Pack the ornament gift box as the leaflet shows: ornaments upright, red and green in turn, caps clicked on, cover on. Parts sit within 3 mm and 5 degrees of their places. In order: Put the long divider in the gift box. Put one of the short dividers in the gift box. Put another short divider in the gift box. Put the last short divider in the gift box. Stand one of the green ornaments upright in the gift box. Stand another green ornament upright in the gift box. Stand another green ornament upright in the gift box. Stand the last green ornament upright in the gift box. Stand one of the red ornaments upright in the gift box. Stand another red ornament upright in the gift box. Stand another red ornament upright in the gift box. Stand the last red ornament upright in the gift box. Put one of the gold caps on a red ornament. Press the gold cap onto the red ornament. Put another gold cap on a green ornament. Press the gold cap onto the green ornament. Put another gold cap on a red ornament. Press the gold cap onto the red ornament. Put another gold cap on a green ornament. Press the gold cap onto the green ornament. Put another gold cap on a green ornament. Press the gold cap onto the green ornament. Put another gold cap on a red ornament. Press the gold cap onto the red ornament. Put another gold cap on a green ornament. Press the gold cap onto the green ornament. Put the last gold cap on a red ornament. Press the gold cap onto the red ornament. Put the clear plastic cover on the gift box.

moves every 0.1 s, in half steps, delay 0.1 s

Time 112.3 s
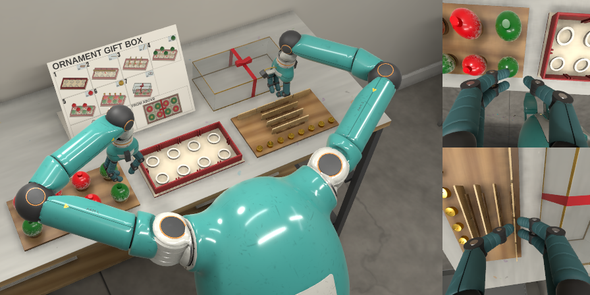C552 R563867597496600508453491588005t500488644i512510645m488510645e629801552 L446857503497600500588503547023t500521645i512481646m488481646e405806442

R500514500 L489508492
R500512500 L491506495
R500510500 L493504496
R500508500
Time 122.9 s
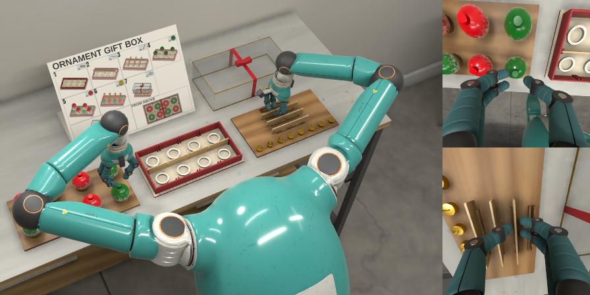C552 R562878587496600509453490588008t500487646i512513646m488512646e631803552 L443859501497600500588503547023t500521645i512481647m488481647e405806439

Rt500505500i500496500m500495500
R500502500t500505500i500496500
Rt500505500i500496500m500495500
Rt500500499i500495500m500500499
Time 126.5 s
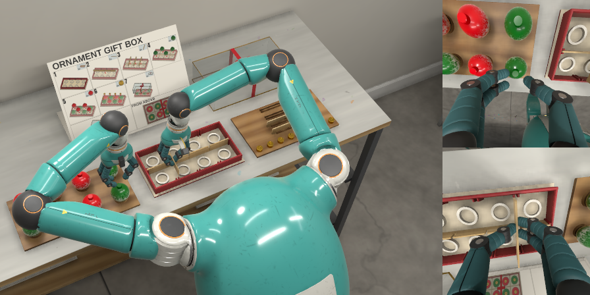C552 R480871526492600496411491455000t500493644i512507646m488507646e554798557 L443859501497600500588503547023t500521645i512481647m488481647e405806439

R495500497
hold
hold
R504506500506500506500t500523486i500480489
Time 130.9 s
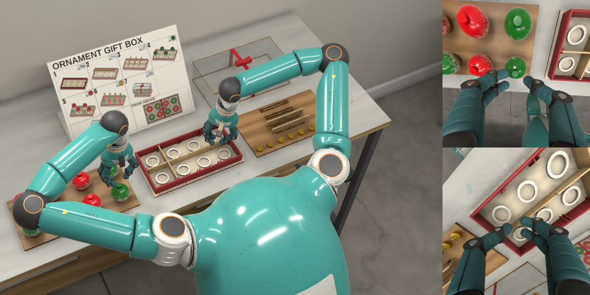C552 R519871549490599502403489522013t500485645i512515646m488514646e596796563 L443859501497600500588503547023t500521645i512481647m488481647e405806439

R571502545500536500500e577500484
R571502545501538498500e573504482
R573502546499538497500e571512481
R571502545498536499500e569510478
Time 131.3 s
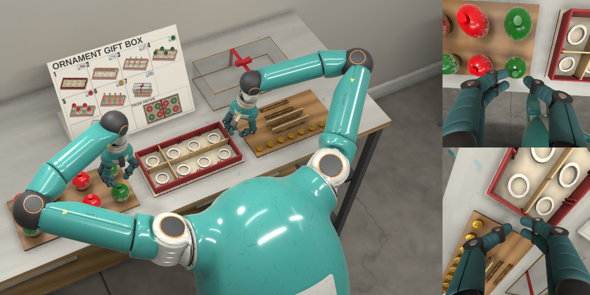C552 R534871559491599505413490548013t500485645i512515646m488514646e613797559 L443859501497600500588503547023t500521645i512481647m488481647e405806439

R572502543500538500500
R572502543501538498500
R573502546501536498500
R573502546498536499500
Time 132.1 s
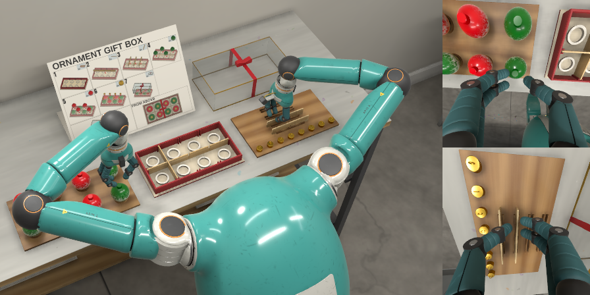C552 R564872577495600508449491586013t500485645i512515646m488514646e637803547 L443859501497600500588503547023t500521645i512481647m488481647e405806439

R517500511500510500500
hold
hold
hold
R497510501501500498500
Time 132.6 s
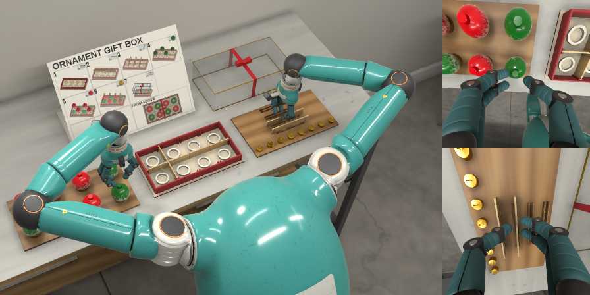C552 R566872578495600508453491588013t500485645i512515646m488514646e638803546 L443859501497600500588503547023t500521645i512481647m488481647e405806439

R494520503
R495526502
R499526502t500503500i500497500m500497500
R500520500t500504500i500496500m500496500
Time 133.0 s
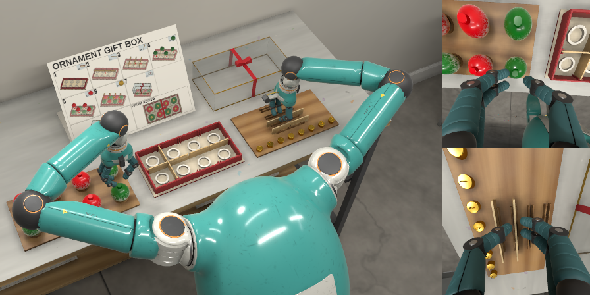C552 R566877579496600508453491588013t500485645i512515646m488514646e636804548 L443859501497600500588503547023t500521645i512481647m488481647e405806439

R500512500
R500506500t500504500i500496500m500496500
Rt500504500i500496500m500496500
Rt500504500i500496500m500496500
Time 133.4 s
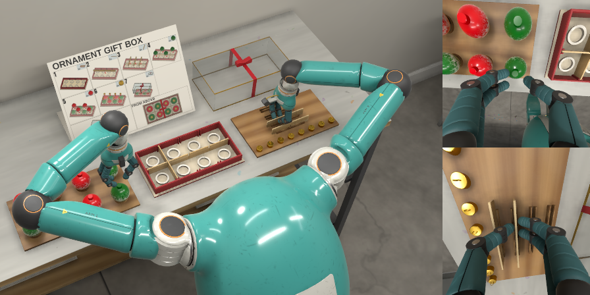C552 R566879579496600508453491588005t500489645i512511646m488511646e636804548 L443859501497600500588503547023t500521645i512481647m488481647e405806439

R500500500t500504500i500496500m500496500
Rt500500499i500501500m500499500
Rt500509496i500493497m500493497
Rt500519490i500486493m500486493
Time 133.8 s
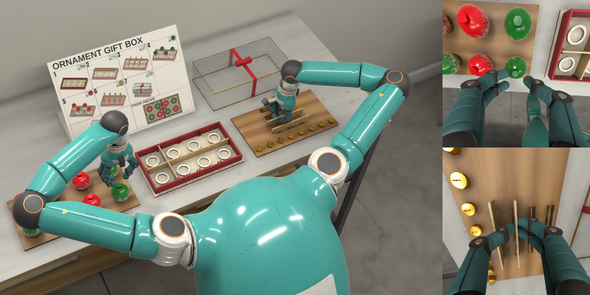C552 R566879579496600508453491588001t500491645i512509647m488508647e636804548 L443859501497600500588503547023t500521645i512481647m488481647e405806439

Rt500525485i500480490m500480490
R500498500m500481490
R500482500i500480490m500480490
R496466498500498500500t500523486
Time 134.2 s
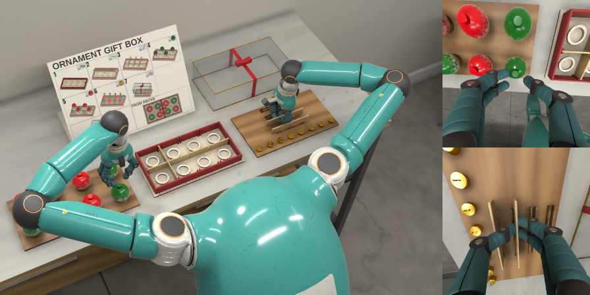C552 R566879579496600508453491588000t500493644i512507646m488507646e636804548 L443859501497600500588503547023t500521645i512481647m488481647e405806439

R483464489500486500500
R467468478500474500500e483484507
R453478468500468500500
R445486464500464500500
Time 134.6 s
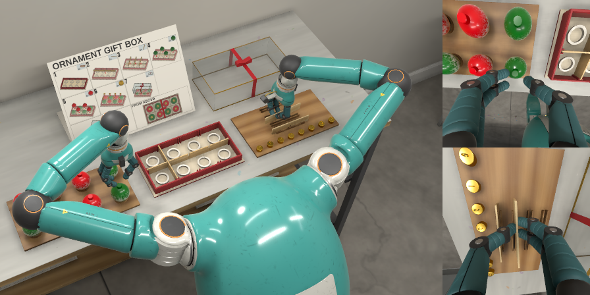C552 R561871576495600508442491581000t500493644i512507646m488507646e633801549 L443859501497600500588503547023t500521645i512481647m488481647e405807439

R443494463500464500500
R440498463500462500500
R440498463498462499500
R441498462500464500500
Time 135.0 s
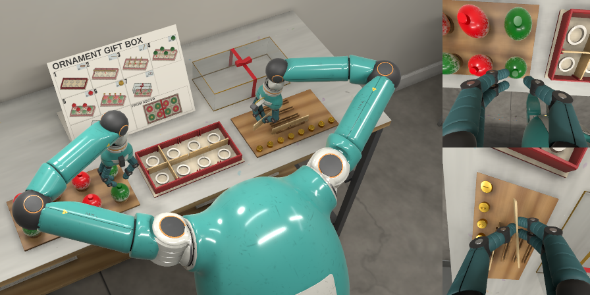C552 R548870568493600506422491561000t500493644i512507646m488507646e624799554 L443859501497600500588503547023t500521645i512481647m488481647e405807439

R441500462500464500500e450484521
R441500462500462500500e444484520
R440500463499462502500e440488518
R442502464499464502500
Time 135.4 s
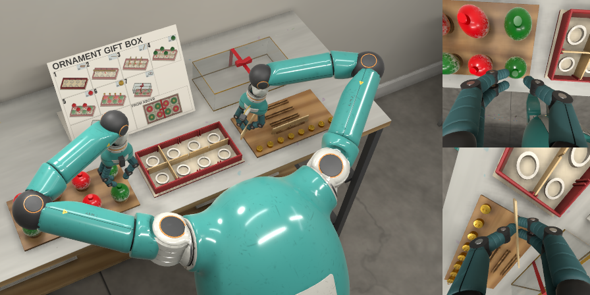C552 R535870559492600504408491537000t500493644i512507646m488507646e612796559 L443859501497600500588503547023t500521645i512481647m488481647e405806439

R440500463500464500500
R441502462500462500500
R443502463500462500500
R443502463500464500500
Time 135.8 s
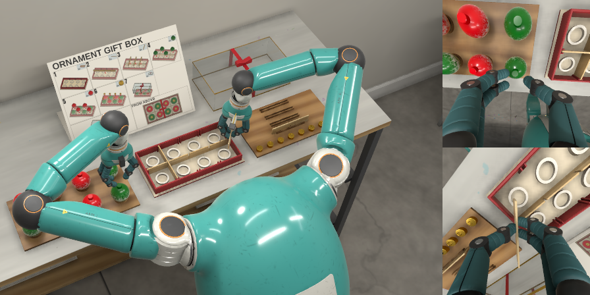C552 R524870552491600502401491514000t500493644i512507646m488507646e601795562 L443859501497600500588503547023t500521645i512481647m488481647e405806439

R441502462499464502500e434496505
R441502462499462502500
R441500462500464500500
R443502463500464500500
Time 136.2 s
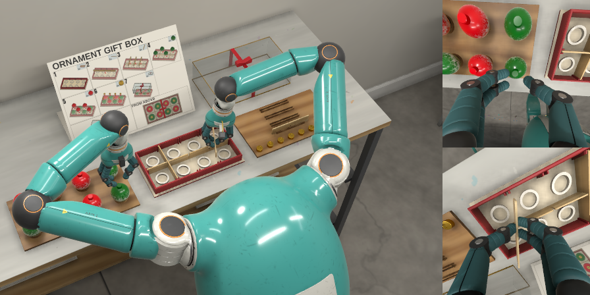C552 R510871543491600499402491483000t500493644i512507646m488507646e583795563 L443859501497600500588503547023t500521645i512481647m488481647e405806439

R443500463499464502500
R446500464500466500500
R458500473500472500500e452502492
R471502482500482500500e468496492
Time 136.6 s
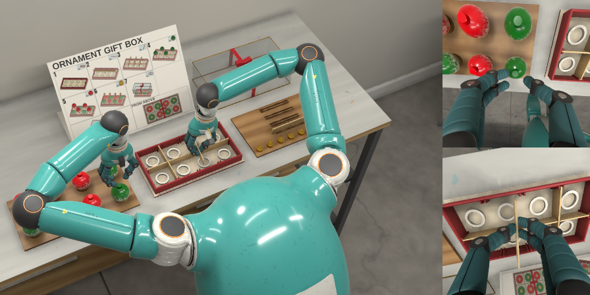C552 R498871535492600496410491458000t500493644i512507646m488507646e570797562 L443859501497600500588503547023t500521645i512481647m488481647e405806439

R486500492499492502500t500522487m500479489e484500496
hold
hold
R500500500500500500500
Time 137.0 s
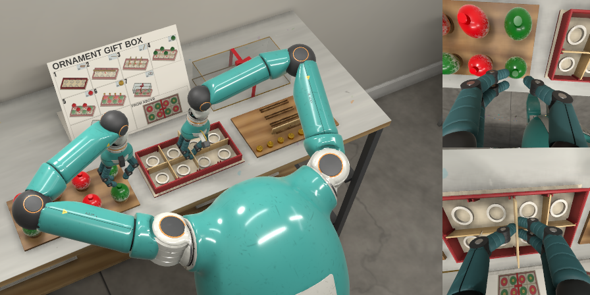C552 R495871533492600495412491453000t500493644i512507646m488507646e569797562 L443859501497600500588503547023t500521645i512481647m488481647e405806439

R501502498502500501500
R503506499507500504500
R506512501510498507500
R504512500
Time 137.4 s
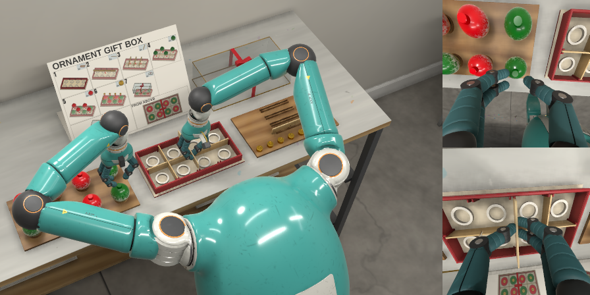C552 R495872533490599499413491452000t500493644i512507646m488507646e569796562 L443859501497600500588503547023t500521645i512481647m488481647e405806439

R503512499
R502510496
R503506495
R501506498498500499500
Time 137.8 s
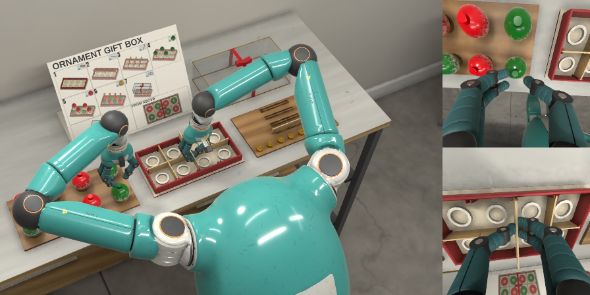C552 R496874533489599500413490452000t500493644i512507646m488507646e570797562 L443859501497600500588503547023t500521645i512481647m488481647e405806439

R499510502496500498500
R499514502495500497500
R498516504493500496500
R498518504
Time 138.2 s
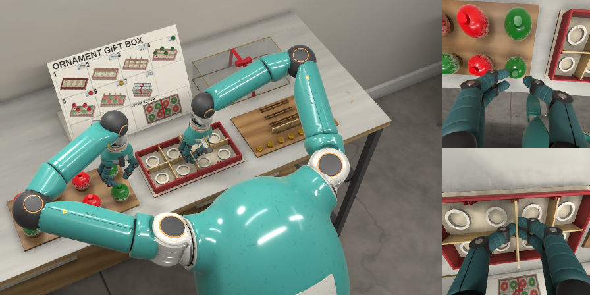C552 R496876533490599498413490452000t500493644i512507646m488507646e569799563 L443859501497600500588503547023t500521645i512481647m488481647e405806439

R499518502
R500516500
R500512500
hold
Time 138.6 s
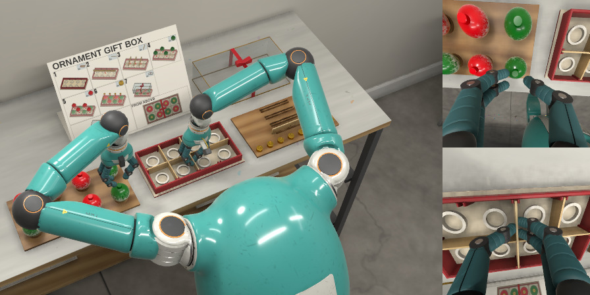C552 R496880533491599495413490452000t500493644i512507646m488507646e568801563 L443859501497600500588503547023t500521645i512481647m488481647e405806439

hold
Rt500512494i500489495m500489495
Rt500501500i500499500m500499500
Rt500498500i500501500m500501500
Rt500498500i500503500m500503500
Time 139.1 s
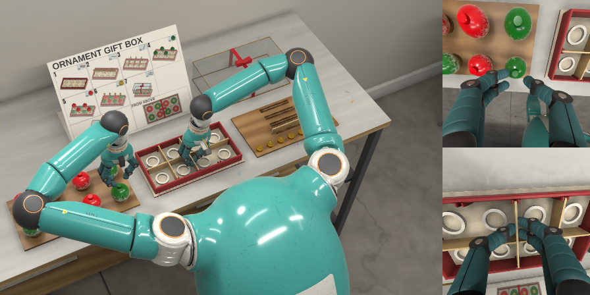C552 R496880533491599496413490452000t500492645i512508646m488508646e568802563 L443859501497600500588503547023t500521645i512481647m488481647e405806439

Rt500497500i500504500m500504500
Rt500495500i500505500m500505500
Rt500495500m500505500
Rm500503500
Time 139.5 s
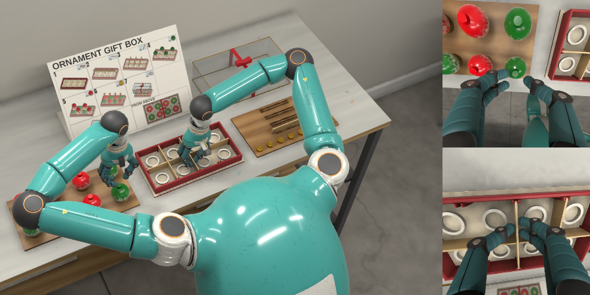C552 R496880533491599496413490452005t500489645i512511646m488511646e568802564 L443859501497600500588503547023t500521645i512481647m488481647e405806439

hold
hold
R500490500t500499501i500501500
R500474500
